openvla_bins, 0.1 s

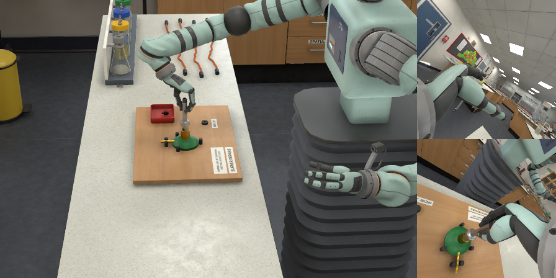R -73 -95 2134, 2 87 50, 88 21 -41, 6, tips 13 29 104, 20 47 105, 5 48 105. L 217 66 1469, -95 -25 19, 24 -20 95, 81, tips 13 10 103, 18 -89 104, 3 -89 105. Base. Camera 1145, 1 -86 -51

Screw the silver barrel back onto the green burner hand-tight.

128 130 129 128 128 128 0 128 128 128 128 128 128 128 128 128 128 128 128 128 128 128 255 128 128 128 128 128 128 128 128 128 128 128 128
